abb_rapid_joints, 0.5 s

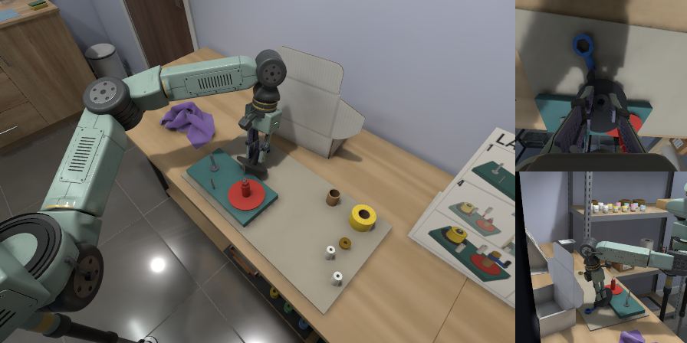R joints -34 106 88 83 64 104 135, 729 -84 69, -24 3 -97, -12 -99 0, 23. Torso joints 554. Base. Camera 302 -387 629, 51 37 -77, 54 -84 -4
MoveAbsJ [-33.8,106.3,88.2,83.0,64.0,103.8,135.0], vmax, fine, tool0;
g_MoveTo 22.7;
Set_torso [554.1];
Set_base [0.0,0.0,0.0];

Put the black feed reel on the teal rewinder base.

MoveAbsJ [-34.8,107.5,87.0,84.6,64.3,103.3,134.3], vmax, fine, tool0;
g_MoveTo 1.0;
Set_base [-0.1,0.1,0.0];
